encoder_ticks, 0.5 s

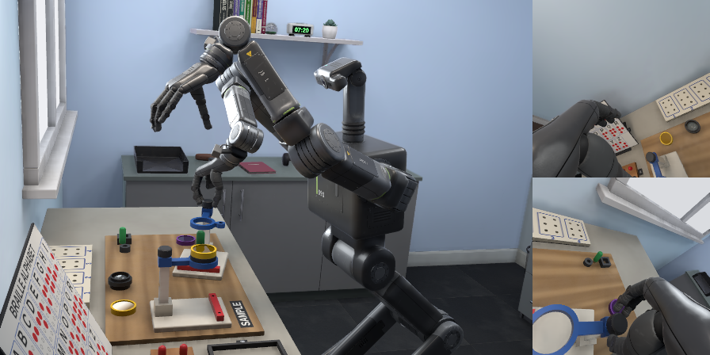R joints 138 11 -117 108 102 -93 139, 435 -75 181, 0 0 -100, 55 -83 0, 32, tips 14 23 125, 24 70 125, 6 70 126, -10 42 56, -22 41 51. L joints 118 18 -50 57 57 -109 27, 595 180 443, 0 0 -100, -100 0 0, 96, tips 15 12 123, 21 -106 124, 4 -106 125, -13 -107 122, -28 -104 102. Torso joints 225. Base. Camera 973 1408 669, -42 -87 -25, -91 41 7
3615,2177,719,3272,3207,986,3634,32,14,23,125,24,70,125,6,70,126,-10,42,56,-22,41,51,3388,2256,1481,2691,2692,807,2358,96,15,12,123,21,-106,124,4,-106,125,-13,-107,122,-28,-104,102,225,0,0,2048

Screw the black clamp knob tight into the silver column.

3607,2409,746,3461,2955,1281,3077,37,15,21,125,24,72,125,6,73,126,-10,41,63,-22,40,58,3388,2255,1481,2690,2692,808,2358,96,15,12,123,21,-106,124,4,-106,125,-13,-107,122,-28,-104,102,225,0,0,2048
